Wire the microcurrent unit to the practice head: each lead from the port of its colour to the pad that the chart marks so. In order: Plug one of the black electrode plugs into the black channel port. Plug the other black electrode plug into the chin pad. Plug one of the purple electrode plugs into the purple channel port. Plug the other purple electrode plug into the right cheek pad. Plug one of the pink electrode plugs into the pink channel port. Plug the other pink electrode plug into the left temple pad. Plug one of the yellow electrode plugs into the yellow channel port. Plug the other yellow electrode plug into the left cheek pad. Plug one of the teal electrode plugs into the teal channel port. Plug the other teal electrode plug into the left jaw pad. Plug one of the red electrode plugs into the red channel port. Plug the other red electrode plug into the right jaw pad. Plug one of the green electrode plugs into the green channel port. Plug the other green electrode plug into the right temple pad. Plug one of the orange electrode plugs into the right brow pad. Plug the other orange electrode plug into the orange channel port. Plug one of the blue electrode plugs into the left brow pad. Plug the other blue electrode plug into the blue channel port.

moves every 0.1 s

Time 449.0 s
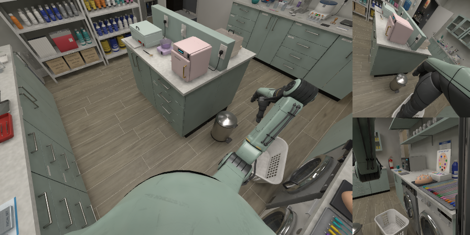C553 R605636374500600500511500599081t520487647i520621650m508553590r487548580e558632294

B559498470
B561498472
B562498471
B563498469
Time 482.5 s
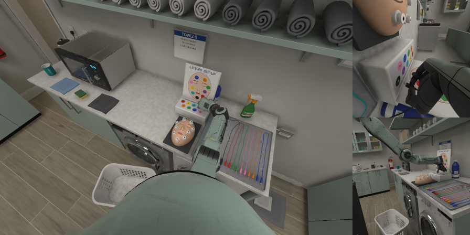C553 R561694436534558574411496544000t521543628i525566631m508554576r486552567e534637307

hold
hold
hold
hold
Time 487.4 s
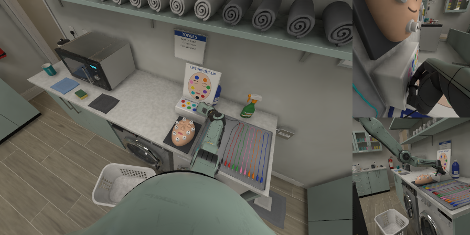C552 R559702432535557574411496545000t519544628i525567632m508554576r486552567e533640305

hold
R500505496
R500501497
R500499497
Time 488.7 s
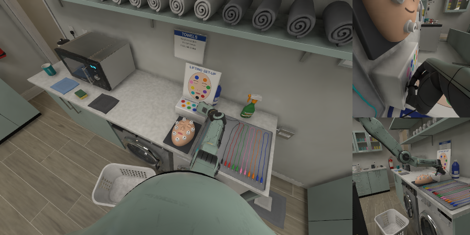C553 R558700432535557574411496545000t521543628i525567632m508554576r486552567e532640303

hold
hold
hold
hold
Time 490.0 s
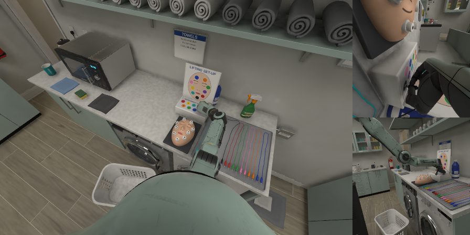C553 R559699432535558574411496545000t521543628i525567632m508554576r486552567e533640303

R500502499
R500503499
R500503500
R499503500
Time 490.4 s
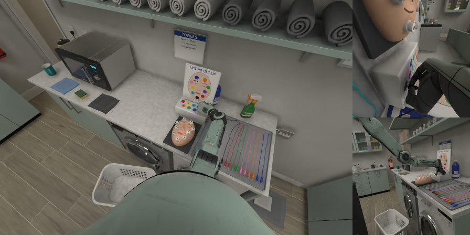C552 R559700432535557574411496545000t521543628i525567632m508554576r486552567e533640304

R499504500
Rt504522486
hold
hold
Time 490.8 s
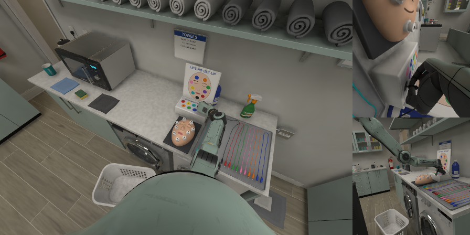C552 R559700432535557574411496545000t520544628i525567632m508554576r486552567e533640304

R500500499
R500497498
R500497499
R500498499
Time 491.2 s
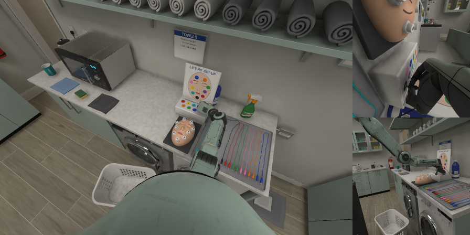C553 R559699431535558574411496545000t520544628i525567632m508554576r486552567e532641303

hold
R500501500
R500503500
R500503500
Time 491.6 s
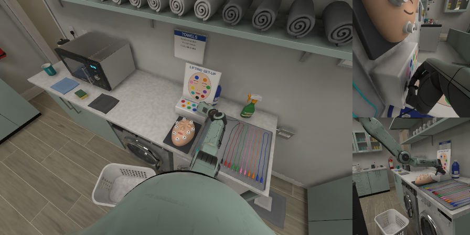C553 R559700431535558574411496545000t520544628i525567632m508554576r486552567e532641303

R500502500
R500503500
hold
R499504500
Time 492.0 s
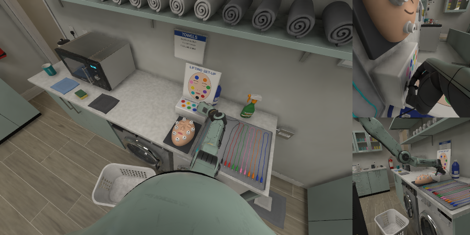C552 R559700431535557574411496545000t520544628i525567632m508554576r486552567e533641303

hold
hold
R500500500
R500497501
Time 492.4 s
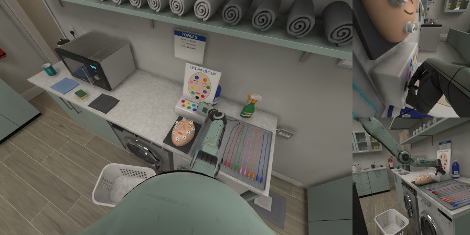C553 R559700431535558574411496545000t520544628i525567632m508554576r486552567e533641303

R499496505
R499497507
R499500505
R499503502
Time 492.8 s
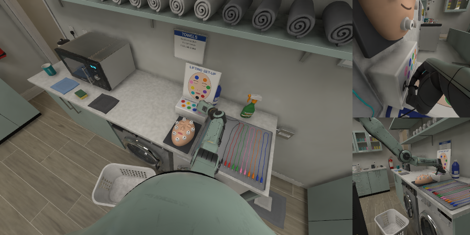C553 R559699433535558574411496545000t520544628i525567632m508554576r486552567e533639305

R500503500t503522486i505476482
R500502499
R500501498
R500501498
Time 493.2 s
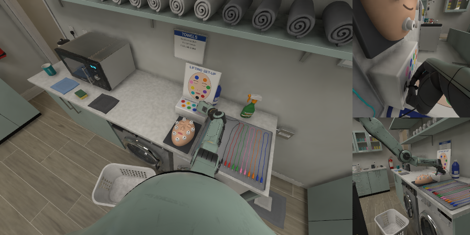C553 R559700433535558574411496545000t520544628i525567632m508554576r486552567e533639305

R500501498
R500501498
R501502499
R501503500
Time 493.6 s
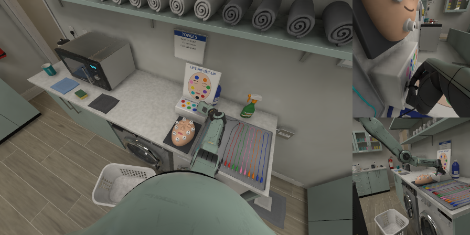C553 R559700433535558574411496545000t520544628i525567632m508554576r486552567e533640305

R500503500
hold
hold
hold
hold
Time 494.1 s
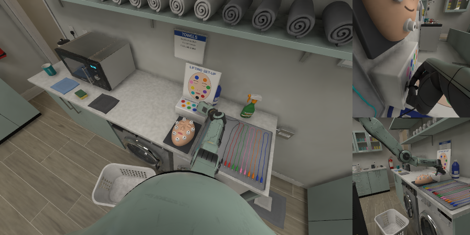C552 R559701433535558574411496545000t520544628i524567632m508554576r486552567e533639305

hold
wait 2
R501503500
R502503499
R502503499
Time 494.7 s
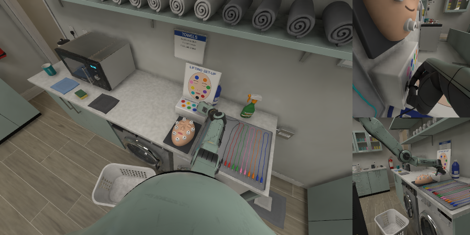C553 R559701433535558574411496545000t519544628i524567632m508554576r486552567e533639305

R502504498
R502504498
R502505498
hold
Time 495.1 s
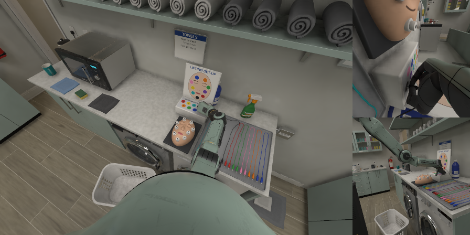C553 R559701433535557574411496545000t519544628i524567632m508554576r486552567e534639305

hold
hold
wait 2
R502502498t502511494i503487492
R502500498t500499500i500499500
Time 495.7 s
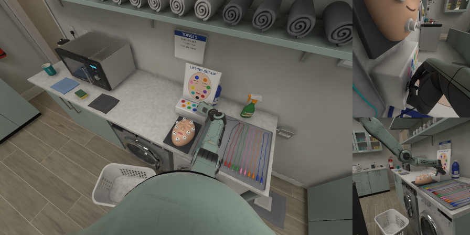C553 R559701433535557574411496545000t519544628i525567632m508554576r486552567e534639305

Ri499500500
R503499499i498501500
R502492500498501501500t500499500
R501486501496503503500t500498500i500501499
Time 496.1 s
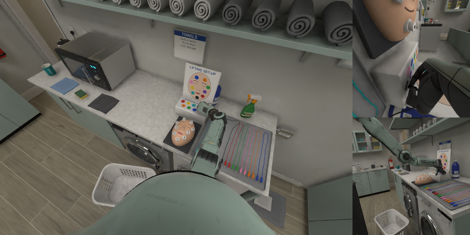C553 R559700432535559573411496546000t519543628i524569633m508554576r486552567e533640304

R499486501492505506500t500494500i499505499m500500501r500500501
R499488501488507509500t502495500i499507498m500499506r500498506
R500492502487508510500t502497501i499504499m500500507r500497508
R501497502487508510500t502501500i500501499m500500507r500497508
